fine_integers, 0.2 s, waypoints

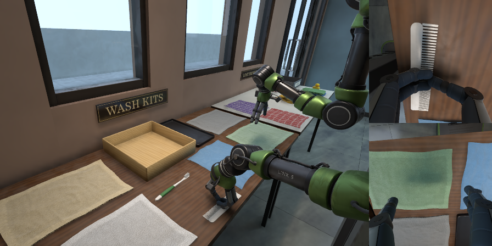R 378 -359 154, 0 0 -100, 0 100 0, 126, tips 0 -75 146, 12 74 147, -12 74 147. L 291 162 2, -1 0 -100, 100 -9 -1, 0, tips 0 4 127, 12 -5 130, -12 -5 130. Base. Camera 52 669 546, 58 -71 -41, -76 -64 4
37762,-35927,15371,-28,31368,30,12610,0,-7484,14559,1151,7363,14674,-1152,7364,14674,29086,16158,242,-23148,-21133,36,0,0,444,12742,1151,-504,12961,-1151,-504,12961,0,0,0

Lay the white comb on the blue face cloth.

37787,-35930,15362,-28,31367,23,12610,0,-7483,14560,1151,7360,14675,-1152,7360,14675,29056,16179,506,-23145,-21134,40,0,0,358,12739,1152,-363,12883,-1152,-363,12883,2,-2,0
